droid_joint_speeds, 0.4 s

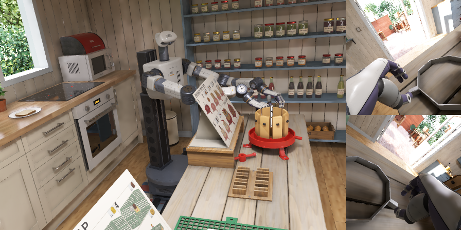R joints 77 9 -72 43 32 -54 45, 830 -116 59, 23 -10 -97, 97 -4 24, 19, tips 15 23 124, 15 71 126, 7 44 74, -10 40 66, -21 39 59. L joints 65 12 -48 48 36 -41 29, 836 98 61, 32 -26 -91, -94 4 -34, 32, tips 15 -23 124, 24 -70 125, 6 -70 126, -10 -40 66, -21 -39 60. Torso joints 575. Base. Camera 1378 -1766 744, -56 76 -34, 82 56 -11

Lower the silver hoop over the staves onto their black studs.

[-0.09, -0.07, 0.00, -0.19, -0.06, 0.17, 0.00, 0.85, 0.000, 0.012, 0.000, 0.000, -0.015, 0.000, 0.000, 0.000, 0.000, 0.000, 0.000, 0.000, 0.000, 0.000, 0.000, -0.02, -0.12, -0.01, -0.26, 0.01, 0.20, -0.09, 0.72, 0.000, -0.011, 0.000, 0.000, 0.010, 0.000, 0.000, 0.015, -0.003, 0.000, 0.000, 0.000, 0.000, 0.000, 0.000, 0.000, 0.000, 0.000, 0.000]
